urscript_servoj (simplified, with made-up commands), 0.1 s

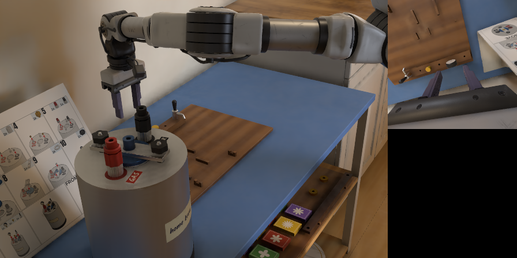R joints -35 99 107 72 76 78 -16, 859 12 161, -1 1 -100, 31 95 1, 51. Torso joints 633. Base. Camera 215 1001 776, 36 -78 -51, -92 -39 -5
servoj([-0.6176, 1.7218, 1.8625, 1.2643, 1.3343, 1.3592, -0.2830])
rq_move(137)
set_torso([0.633])
set_base([0.000, 0.000, 0.0000])

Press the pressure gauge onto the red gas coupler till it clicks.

servoj([-0.5824, 1.6775, 1.8886, 1.2188, 1.3508, 1.3211, -0.3630])
set_base([0.000, 0.000, -0.0001])
